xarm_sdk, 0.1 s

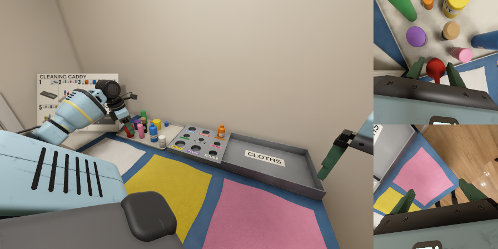R 498 19 203, 0 0 -100, 0 -100 0, 110. L 303 712 44, 22 0 -97, -1 -100 -1, 57. Base. Head 55 30. Camera 190 74 407, 50 71 -50, 82 -57 0
right.set_servo_cartesian([498.2, 19.1, 203.4, -180.0, -0.1, 0.0])
right.set_gripper_position(850)
left.set_servo_cartesian([302.7, 712.3, 44.3, -179.7, -13.0, -0.8])
left.set_gripper_position(437)
base.move(0.0, 0.0, 0.0)
head.move(55.0, 29.9)

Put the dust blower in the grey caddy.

left.set_servo_cartesian([302.7, 712.2, 44.5, -179.4, -12.6, -0.9])
left.set_gripper_position(414)
